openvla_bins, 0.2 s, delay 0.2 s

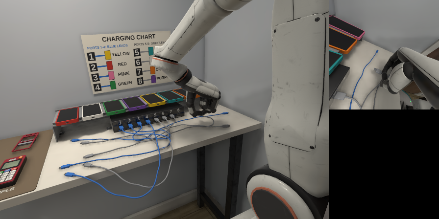R 154 26 750, 9 87 49, 97 -19 16, 0, tips 22 58 155, 27 74 157, 9 64 89, -14 61 80, -31 59 73. Base. Camera 343, -7 -93 -36

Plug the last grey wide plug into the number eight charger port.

114 131 146 128 125 126 0 128 128 128 128 128 128 128 128 128 128 128 128 128 128 128 128 128 128
